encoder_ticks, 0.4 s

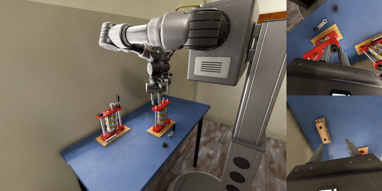R joints 91 27 -124 101 -57 -5 74, 491 -221 161, 0 1 -100, -100 1 0, 68. L joints 92 10 -114 130 -69 -13 162, 343 108 217, 0 0 -100, 70 71 0, 26. Torso joints 858. Base. Camera -82 706 553, 61 -70 -37, -76 -65 -5
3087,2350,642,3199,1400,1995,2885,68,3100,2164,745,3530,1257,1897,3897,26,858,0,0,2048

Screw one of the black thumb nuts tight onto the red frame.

3087,2349,642,3199,1400,1995,2886,68,3090,2163,740,3524,1258,1886,3891,15,858,0,0,2048
